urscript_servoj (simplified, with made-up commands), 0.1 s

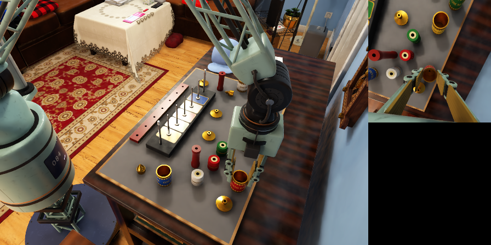R joints 12 41 101 0 37 94, 798 -159 68, 0 0 -100, 97 -26 0, 47. Torso joints 186. Camera 622 -562 707, 0 70 -71, 100 0 0
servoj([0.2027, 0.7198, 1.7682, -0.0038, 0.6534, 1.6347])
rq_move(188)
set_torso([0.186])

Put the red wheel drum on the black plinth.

servoj([0.2016, 0.7096, 1.7695, -0.0040, 0.6629, 1.6358])
rq_move(195)
